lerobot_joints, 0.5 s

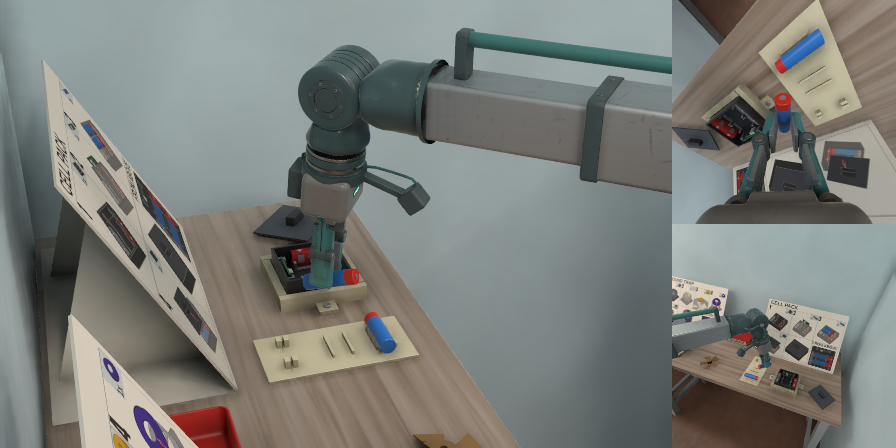R joints -49 92 139 139 -4 -83 -7, 572 573 79, 16 7 -98, -83 56 -9, 17. Torso joints 565. Camera -501 826 662, 88 -22 -43, -26 -97 -4
{"j1.pos": -48.9, "j2.pos": 92.2, "j3.pos": 139.4, "j4.pos": 139.4, "j5.pos": -4.2, "j6.pos": -82.8, "j7.pos": -7.3, "grip.pos": 18, "t1.pos": 564.8}

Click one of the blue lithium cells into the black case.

{"j1.pos": -41.4, "j2.pos": 92.0, "j3.pos": 173.1, "j4.pos": 173.1, "j5.pos": 11.6, "j6.pos": -91.1, "j7.pos": -77.1, "grip.pos": 9, "t1.pos": 564.8}
